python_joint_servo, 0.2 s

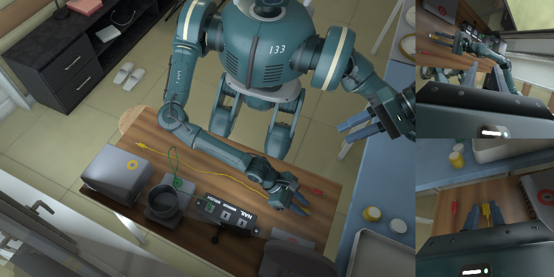R joints 65 -5 -94 77 -108 31 -7, 382 275 31, 3 79 -62, 100 -4 0, 27. L joints 17 64 37 128 -60 99 61, 308 287 348, 38 -68 -63, 0 -68 73, 32. Torso joints 340. Base. Camera 797 154 936, -50 -24 -83, -38 92 -3
right.servo_j([1.133, -0.085, -1.643, 1.342, -1.893, 0.541, -0.125])
right.gripper.move(0.027)
left.servo_j([0.299, 1.116, 0.653, 2.234, -1.044, 1.731, 1.057])
left.gripper.move(0.032)
torso.move(0.340)
base.move(0.000, 0.000, 0.000)

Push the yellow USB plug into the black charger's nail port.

right.servo_j([1.112, -0.091, -1.654, 1.318, -1.895, 0.523, -0.145])
